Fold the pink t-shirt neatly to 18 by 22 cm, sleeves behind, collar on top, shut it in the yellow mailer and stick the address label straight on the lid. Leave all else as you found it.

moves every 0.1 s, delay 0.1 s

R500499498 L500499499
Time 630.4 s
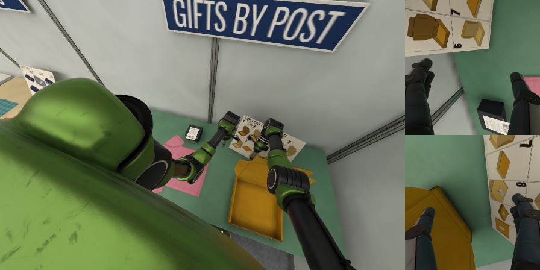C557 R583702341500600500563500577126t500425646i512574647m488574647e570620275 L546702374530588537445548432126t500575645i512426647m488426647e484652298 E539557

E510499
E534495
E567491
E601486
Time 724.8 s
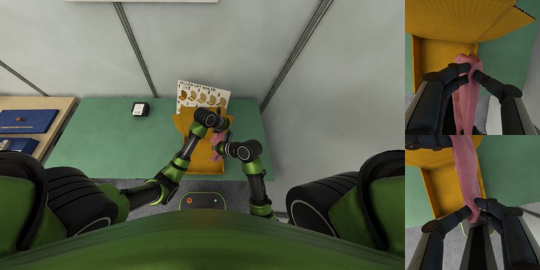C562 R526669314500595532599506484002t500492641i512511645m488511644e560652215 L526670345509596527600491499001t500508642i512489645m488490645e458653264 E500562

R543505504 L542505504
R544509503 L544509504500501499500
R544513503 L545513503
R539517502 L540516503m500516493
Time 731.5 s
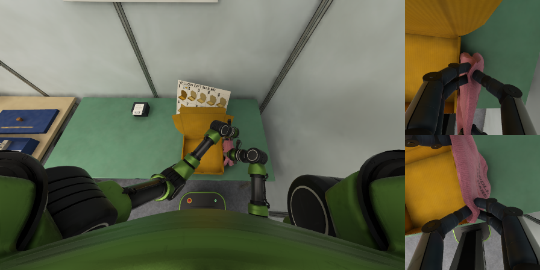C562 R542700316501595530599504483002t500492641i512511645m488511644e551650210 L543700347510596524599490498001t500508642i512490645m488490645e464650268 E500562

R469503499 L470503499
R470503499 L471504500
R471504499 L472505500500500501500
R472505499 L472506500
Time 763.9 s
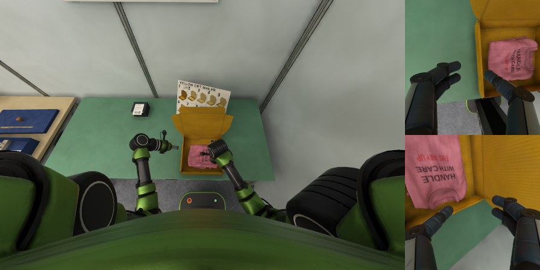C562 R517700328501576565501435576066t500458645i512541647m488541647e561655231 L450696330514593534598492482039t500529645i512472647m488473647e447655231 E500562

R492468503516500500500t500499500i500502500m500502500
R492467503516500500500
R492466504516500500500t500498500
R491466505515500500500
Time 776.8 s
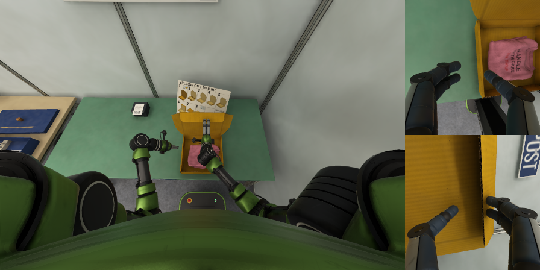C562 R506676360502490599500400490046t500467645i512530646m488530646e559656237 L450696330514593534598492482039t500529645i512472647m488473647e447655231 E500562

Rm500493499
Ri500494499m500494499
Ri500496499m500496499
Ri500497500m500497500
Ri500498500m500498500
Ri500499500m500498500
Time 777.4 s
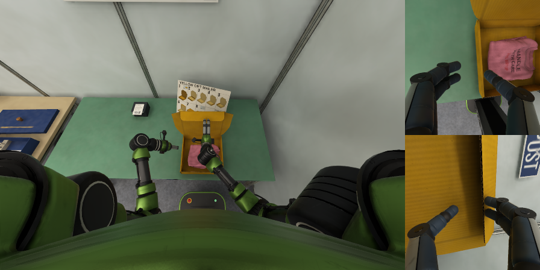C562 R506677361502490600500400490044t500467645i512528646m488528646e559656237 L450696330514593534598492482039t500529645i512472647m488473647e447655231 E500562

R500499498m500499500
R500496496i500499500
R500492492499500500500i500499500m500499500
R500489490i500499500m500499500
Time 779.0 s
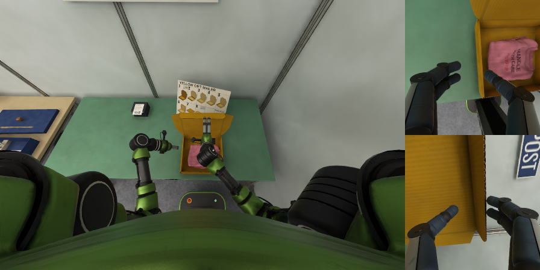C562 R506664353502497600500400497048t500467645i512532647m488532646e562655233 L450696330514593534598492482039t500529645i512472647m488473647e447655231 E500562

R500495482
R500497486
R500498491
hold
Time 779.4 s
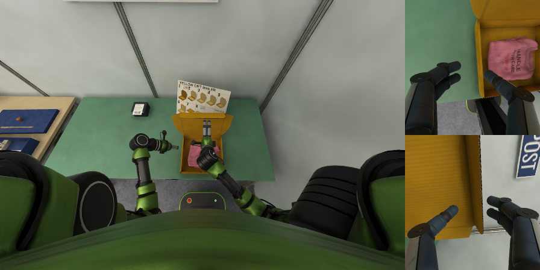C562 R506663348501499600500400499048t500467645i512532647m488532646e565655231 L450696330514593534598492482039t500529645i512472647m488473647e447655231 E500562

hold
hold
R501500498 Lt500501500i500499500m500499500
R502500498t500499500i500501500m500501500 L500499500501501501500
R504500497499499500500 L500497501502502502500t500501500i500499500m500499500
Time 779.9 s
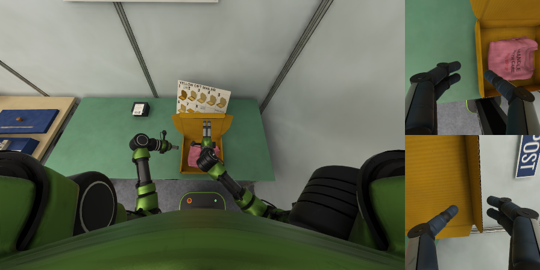C562 R506662347502499600500400499048t500467645i512532647m488532646e566655231 L450696330514593534598492482040t500529645i512472647m488472647e447655231 E500562

R506499497t500498500i500502500m500502500 L500496502503503503500t500502500i500498500m500498500
R508499496499498500500 L500495503505505504500
R510498496t500497500i500503500m500503500 L500494504506506505500t500503500i500497500m500497500
R513498495499498500500i500502500 L500493506508507506500t500502500
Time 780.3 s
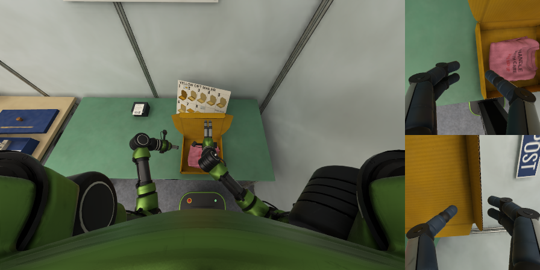C562 R507662347500500600500400500052t500465645i512534647m488533646e567654230 L450695331512592537598496478044t500531645i512470647m488470647e447655231 E500562

R515498495499497500500t500496500i500504500m500504500 L500492507509508507500t500503500i500497500m500497500
R518498494499496500500i500503500 L500490509510510508500
R520498494499496500500t500496500i500504500m500504500 L500489510511511509500t500504500i500496500m500496500
R522498495499496500500i500503500m500504500 L500488511512512510500
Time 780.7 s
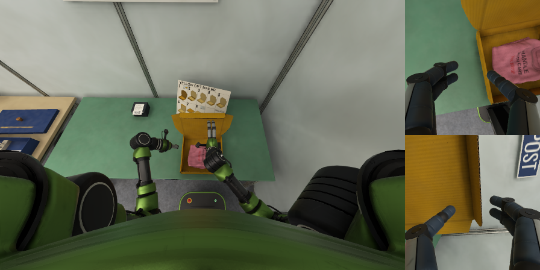C562 R512662345497501600500400501059t500461645i512537647m488537646e569653226 L450693334509589545595505470049t500534645i512468647m488468647e447655231 E500562

R522498495498496500500t500496500i500504500m500504500 L499488511513513511500t500504500i500496500m500496500
R522498496498496500500i500504500m500504500 L499487512514513511500i500497500m500497500
R522498497498496499500t500496500i500504500m500504500 L499487512514513511500t500504500i500496500m500496500
R521499498499495499500t500497500i500504500m500504500 L499487512514513511500
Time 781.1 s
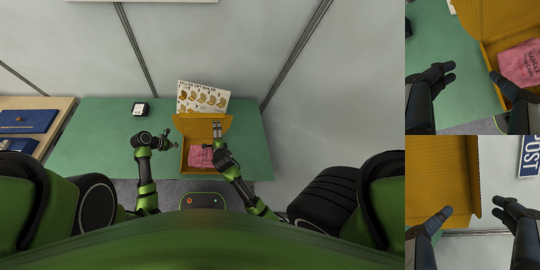C562 R518662344493503600500400503067t500457645i512542647m488541646e571652219 L449689338506583556589521459057t500538645i512464647m488464647e446655231 E500562

R521499499499495500500t500496500i500504500m500504500 L499488512514513511500t500504500i500496500m500496500
R520499499498495500500t500496500i500504500m500504500 L498488512513513511500
R519499500498496500500t500496500i500503500m500504500 L499488512513513511500t500504500i500496500m500496500
R517498501498496500500t500497500i500503500 L499487512513513512500
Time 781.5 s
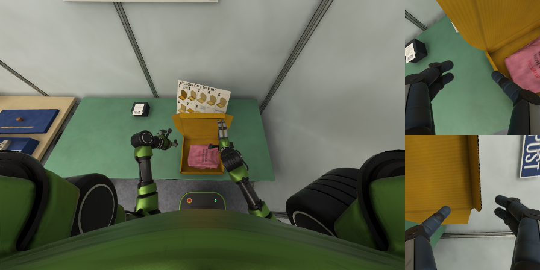C562 R524662344487505599499400505076t500453645i512546647m488546646e569650213 L449685342506575566579537451065t500542645i512460647m488460647e446655231 E500562

R517499502499496500500t500496500i500504500m500504500 L499488512514513512500t500504500i500496500m500496500
R516499503498495500500 L499488512514513511500i500496500m500496500
R516499503498495499500t500497500i500504500m500503500 L498488512514513511500t500503500i500496500m500496500
R516499504498495499500m500502500 L498487512514513511500t500503500i500497500m500496500
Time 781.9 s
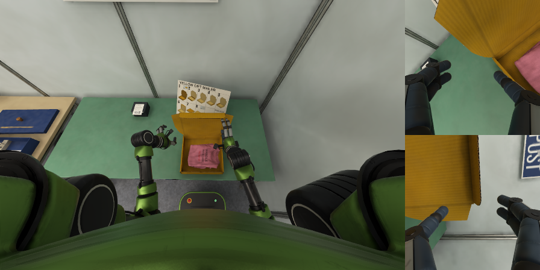C562 R530662345482507598499400507084t500449645i512550647m488550646e565650210 L449682346507565576566553448074t500546645i512455647m488455647e446655230 E500562

R517500506499496499500t500497500i500503500m500503500 L498487512514513511500t500504500i500496500m500496500
R517500507499496499500 L498488513514513511500
R517500508498496499500t500497500i500503500m500503500 L498488513513513511500t500504500i500496500m500496500
R517500509498495500500 L498488513513513512500i500497500
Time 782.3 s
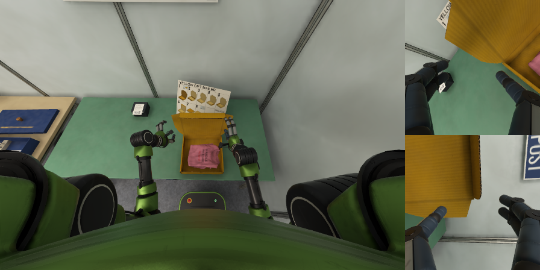C562 R534662347478509597497400509090t500446645i512553647m488553647e560650209 L448677351511554583552568449081t500550645i512451647m488451647e446655230 E500562

R517499510498495500500t500497500i500503500m500503500 L498488513513513512500t500504500i500496500m500496500
R517500511498495500500 L498488512514513512500i500496500m500497500
R517499512499495499500t500497500i500503500m500503500 L498488512514513511500t500504500i500496500m500496500
R517500513499495499500 L498488512514514511500i500497500
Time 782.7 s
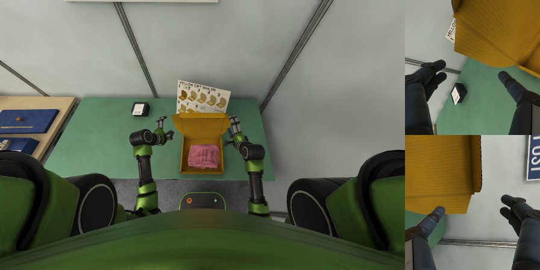C562 R540662350472511595497401511095t500443646i512556647m488555647e555651213 L448674355517544588536581453090t500554645i512447647m488447647e446655231 E500562

R517500514498495499500t500497500i500503500m500503500 L498487513514513511500t500504500i500496500m500496500
R517500515498496499500 L498488513514513511500
R516500516498496500500t500497500i500503500m500503500 L498488513513513511500t500504500i500496500m500496500
R516501517498496500500 L498488513513513511500
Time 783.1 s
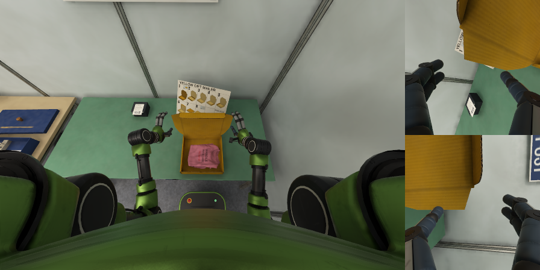C562 R545662355468513594495401512101t500440646i512559647m488558647e552653219 L447670359526533591519590462098t500558646i512443647m488443647e446656233 E500562

R515500517498496500500t500498500i500503500m500503500 L498488512513512511500t500504500i500496500m500496500
R513501516498496499500 L498489511512511510500
R512500515499496499500t500498500m500502500 L498490509511510509500t500503500i500497500m500497500
R510500513499496499500 L498491508510509508500
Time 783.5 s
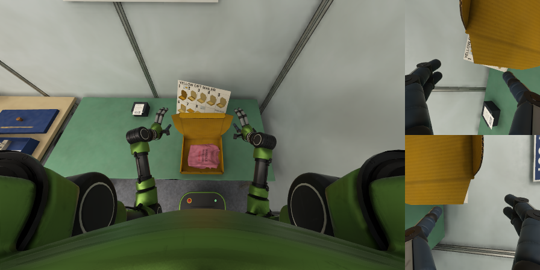C562 R549662360464515592494401514106t500438646i512561647m488561647e551655227 L447666363535524591504596473106t500562646i512439647m488439647e445656235 E500562

R509500511i500501500m500502500 L498492507508508507500t500502500
R507500509499498500500t500499500m500501500 L499493506507507506500
R505500507499498500500 L499494505505505504500
R504499505 L499496503504504503500
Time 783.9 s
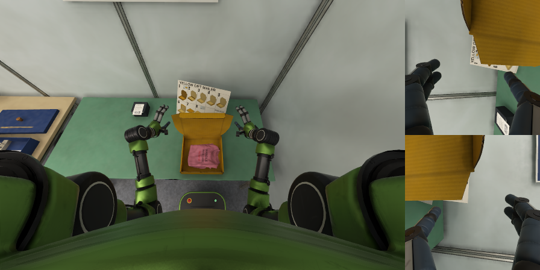C562 R552663364461516591493401515109t500436646i512562647m488563647e552656233 L446664366541519589495598481109t500564646i512438647m488438647e445656238 E500562

R503500503
L500498500
hold
hold
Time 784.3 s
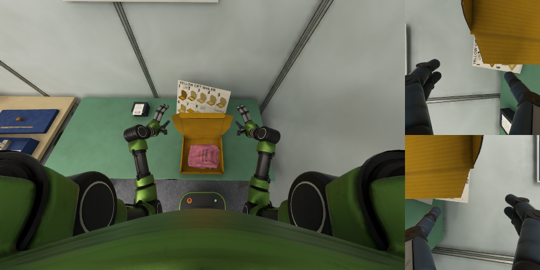C562 R552663365460517590493401515110t500436646i512562647m488563647e552656236 L446663367543518589493598484109t500564646i512438647m488438647e445656239 E500562

hold
R500499502 L500499501
R500499505 L500499504
R500499509 L500499509
R499500513 L501500513
R498500515 L502500515
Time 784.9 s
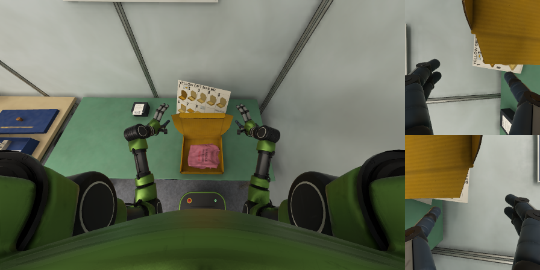C562 R552663366460517590493401515110t500436646i512562647m488563647e553656238 L446663368543518588493598484109t500564646i512438647m488438647e444656240 E500562

R496500516 L503500515
R495499515 L504499515
R493499513 L506499514
R491499512 L509499513
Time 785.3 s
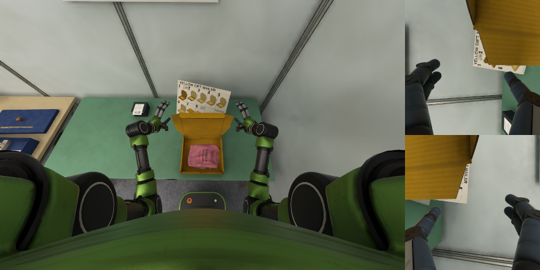C562 R552663371460517590493401515110t500436646i512562647m488563647e554656242 L447663373543517589493598484109t500564646i512438647m488438647e443656244 E500562

R489499511 L510499511
R490499509 L510499508
R492499506 L508500505
R495499503 L506499503
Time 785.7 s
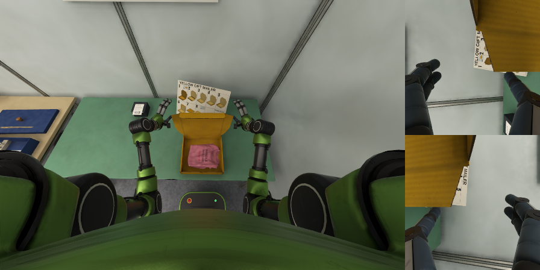C562 R549663375460517590493401515110t500436646i512562647m488563647e555656245 L450663377543518589493598484109t500564646i512438647m488438647e443656248 E500562

hold
hold
hold
hold
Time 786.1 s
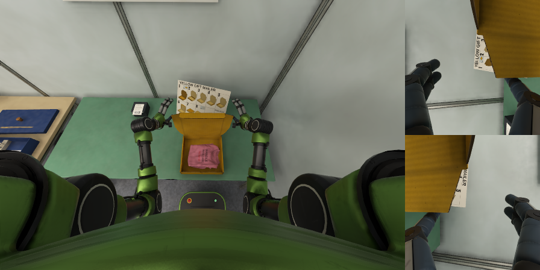C562 R547663376460517590493401515110t500436646i512562647m488563647e555656246 L451663378543518589493598484109t500564646i512438647m488438647e443656248 E500562

R500499497 L500500497
R500499495 L499499495
R500499490 L499499491
R500499487 L499498487
R500499484 L500499484
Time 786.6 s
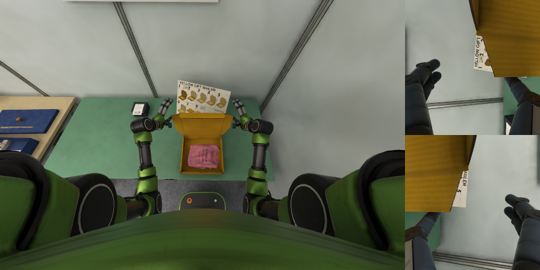C562 R547663375460517590493401515110t500436646i512562647m488563647e555656245 L451663376543518588493598484109t500564646i512438647m488438647e443656247 E500562

R500498484 L500499483
R500499484 L500499483
R500499484 L500499484
R499500484500499500500 L501499484501501500500
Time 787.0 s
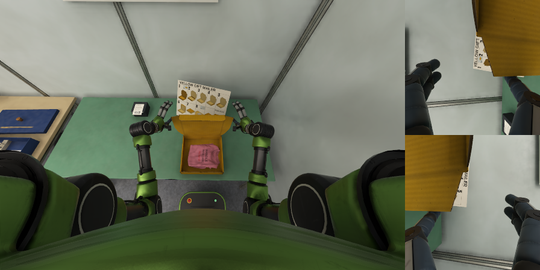C562 R547663370460517590493401515110t500436646i512562647m488563647e554656241 L451663372543518589493598484109t500564646i512438647m488438647e444656243 E500562

R499500484 L501500485
R499500485500498500500 L501500485500502500500t500499500
R499500485500498500500 L502500485500502500500
R498501486500498500500 L502500486500502500500
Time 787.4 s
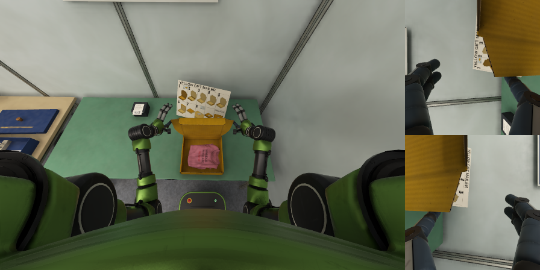C562 R547663366459517589493401515110t500436646i512562647m488563647e553656236 L451663367544517588492598485109t500564646i512438647m488438647e444656239 E500562

R497501486500498500500 L503501486500502500500
R496501487500497500500 L503501487500503500500
R495501488500496500500 L504501488500504500500
R494501489500495501500 L505501489500504499500
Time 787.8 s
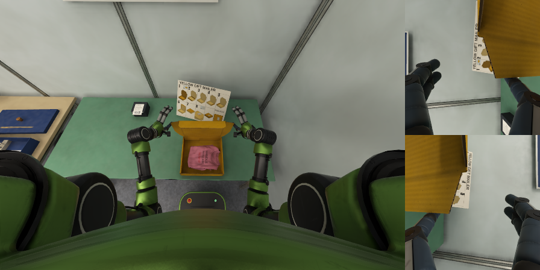C562 R546663362457517588491402515110t500436646i512562647m488563647e552656233 L452663364546518587491598485109t500564645i512438647m488438647e445656236 E500562

R494501490500495501500 L506501489500505499500
R493501490500495501500t500501500 L507501489500505499500
R493501490500496501500 L507501490500505499500
R492501490500496502500 L508501490500505498500
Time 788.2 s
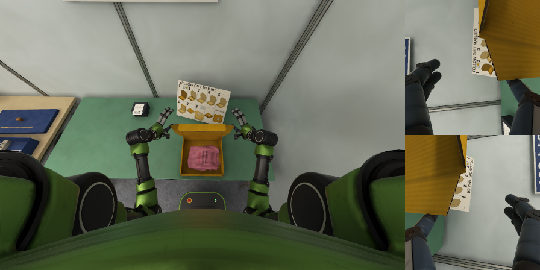C562 R545664359452518586490402515111t500435645i512562647m488563647e552655232 L453664360550518584489598485110t500565645i512438647m488438647e446656234 E500562

R491501490500496502500 L509501491500504498500
R490501491500495503500t500503501 L510501491500504497500
R488502491500495503500t500504501 L512501491500504497500t500497501
R487501492500496504500 L513501492500504496500t500496502
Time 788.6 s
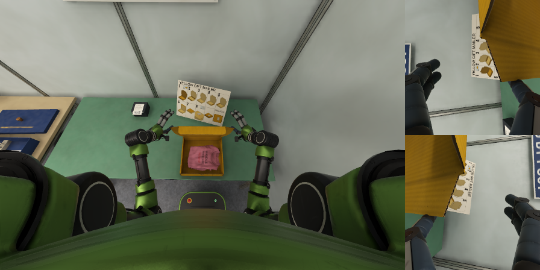C562 R544664356448519584487402514112t500433644i512562647m488563647e551655230 L454664358554519582487598486112t500567644i512438647m488438647e446656233 E500562

R486501493500496504500t500506502 L514502492499504496500t500494502
R486501494t500507503 L514502493499503495500
R487501495500498506500t500509503 L513502495499503494500t500491503
Rt500511504 L513501497t500490503
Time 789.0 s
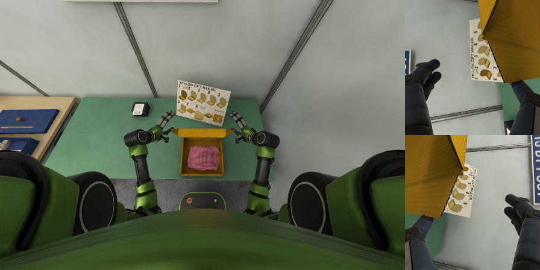C562 R543664354445520581484402513115t500430644i512562647m488563647e551655230 L455664356557521579483598486114t500569644i512438647m488438647e446656233 E500562

R488501499t500512504 Lt500488503
Rt500514504 L512500499500499492500t500487504
Lt500490503
hold
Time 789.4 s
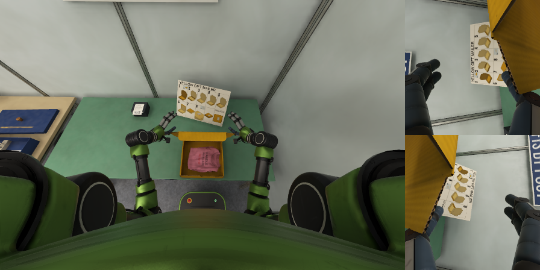C562 R540665354443518580487402513104t500441647i512562647m488563647e551655229 L458665355560519578487598486104t500559647i512438647m488438647e446655232 E500562

Rt500501500 Lt500499500
Rt500499500 Lt500501500
R500499499t500498500 L500500499t500502499
R501498499500500502500t500497499 L499499500500500499500t500503499
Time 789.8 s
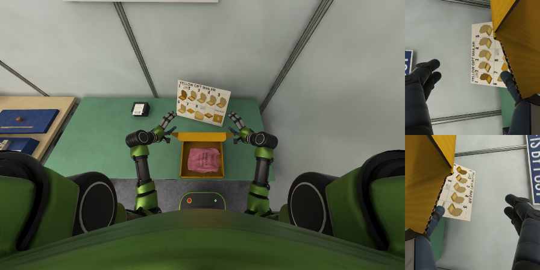C562 R540665354443517580489402513103t500442647i512562647m488563647e551655229 L458665355560518578489598486103t500558647i512438647m488438647e446655232 E500562

R503497500500499501500t500497499 L497498500t500503499
R507496500499498501500t500497499 L493496500500502499500t500503499
R511494500499497500500t500497499 L489494501500503500500t500503499
R514493501499496500500t500497499 L486492501500505500500t500503500
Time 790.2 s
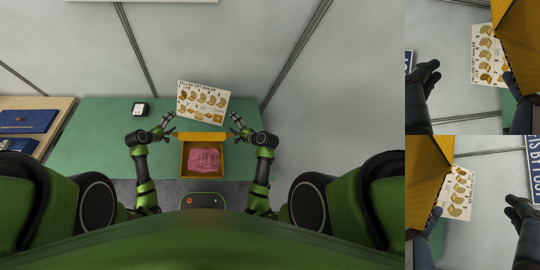C562 R541664354442517579489402514107t500439646i512562647m488563647e551655230 L457664355561518578489598486107t500562646i512438647m488438647e446656233 E500562

R514492501499495500500 L486492502499505500500
R513493502499494500500 L487493502499506500500t500501500
R512494503500493499500 L488494503499506501500
R510496503500492499500 L490496503499508501500
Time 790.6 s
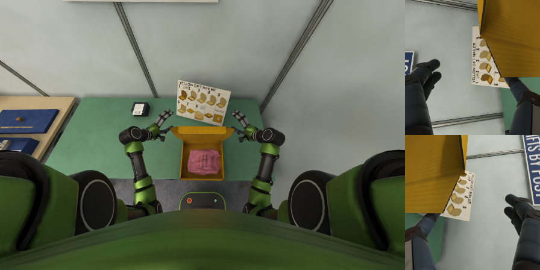C562 R545662355438518576488402514109t500436645i512562647m488563647e552656235 L453662356565518574488598486109t500564646i512438647m488438647e445656237 E500562

R508496504500491499500 L491497503499509501500
R507497504499490499500 L492497503500510501500
R506497504499490499500 L493498504500511501500
R506498504499489499500 L493498504500511501500
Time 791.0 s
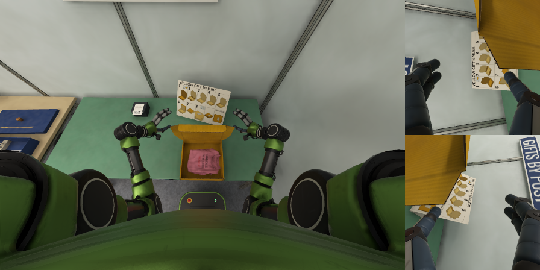C562 R548661356431519569486402513109t500436645i512562647m488563647e554656241 L450661357571519567486598487109t500564646i512438647m488438647e443656244 E500562

R506499504499490499500 L495498505499511500500
R505498504500490500500 L496498504499510500500
R504499503500492500500 L497498504500508500500
R502499502500494500500 L498499502500506501500
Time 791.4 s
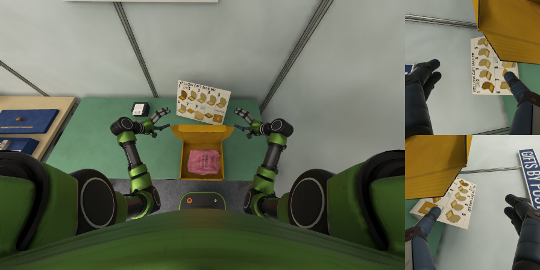C562 R549661357424520561484402512109t500436645i512562647m488563647e556656248 L449661359579520558484598488109t500564646i512438647m488438647e440656251 E500562

R501499500500496499500 L500499501500504501500
hold
R500499499
R500499499500499500500
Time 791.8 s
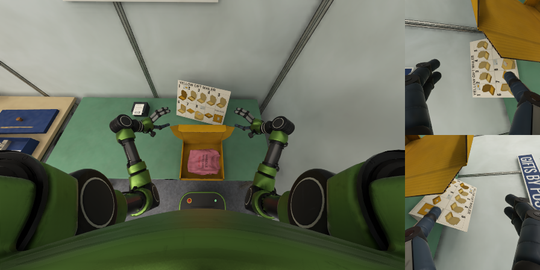C562 R550661358421521558483402512109t500436645i512562647m488563647e558656251 L448661359581521555483598488109t500564646i512438647m488438647e439655254 E500562

hold
hold
hold
R501499497500502500500 L500499497500499500500
R501499495500503500500 L500498495500497500500
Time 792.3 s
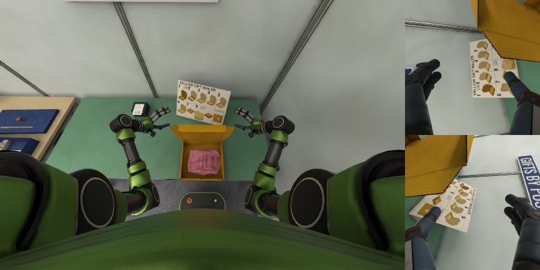C562 R550661358421521557483402512109t500436645i512562647m488563647e558656251 L449661359581521555483598488109t500564646i512438647m488438647e439655254 E500562

R501498491500506500500 L500498492500494500500
R500498488500508500500 L500498490500491500500
R499498487500510500500 L501498488500490500500
R498498486500511500500 L503498487500489500500
